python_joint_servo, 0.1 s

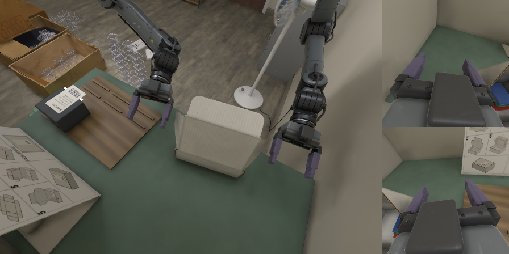R joints 2 40 -60 109 61 -30 25, 482 -244 996, 95 -14 -29, -14 -99 0, 94. L joints -6 16 -13 99 -5 -15 15, 576 186 994, 92 -27 -29, -28 -96 0, 94. Torso joints 580. Base. Camera 770 -116 1457, -52 2 -85, -10 99 8
right.servo_j([0.033, 0.700, -1.041, 1.896, 1.059, -0.524, 0.436])
right.gripper.move(0.094)
left.servo_j([-0.100, 0.288, -0.233, 1.721, -0.093, -0.264, 0.266])
left.gripper.move(0.094)
torso.move(0.580)
base.move(0.000, 0.000, 0.000)

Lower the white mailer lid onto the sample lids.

right.servo_j([0.048, 0.660, -1.043, 1.881, 1.063, -0.530, 0.406])
left.servo_j([-0.112, 0.261, -0.254, 1.734, -0.056, -0.278, 0.234])
